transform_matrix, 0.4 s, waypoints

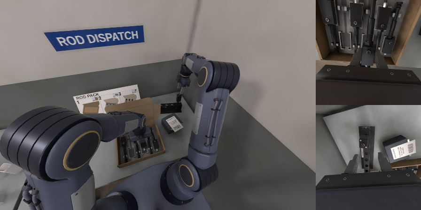R 522 -412 1096, 7 4 -100, -97 22 -6, 50. L 323 -50 964, -2 -1 -100, -8 -100 1, 33. Base. Head -23 48. Camera 45 -33 1588, 61 -26 -75, -39 -92 0
right matrix: -0.216 -0.974 0.070 0.522 -0.975 0.219 0.045 -0.412 -0.059 -0.058 -0.997 1.096; gripper: 0.050
left matrix: 0.996 -0.082 -0.020 0.323 -0.082 -0.997 -0.010 -0.050 -0.019 0.012 -1.000 0.964; gripper: 0.033
base: 0.000 0.000 0.000
head: -0.405 0.841

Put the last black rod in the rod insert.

right matrix: -0.302 -0.953 0.003 0.539 -0.953 0.302 0.001 -0.428 -0.002 -0.002 -1.000 1.062
left matrix: 0.995 -0.103 0.002 0.326 -0.103 -0.995 -0.008 -0.049 0.003 0.007 -1.000 0.944; gripper: 0.000
base: 0.000 0.000 -0.001
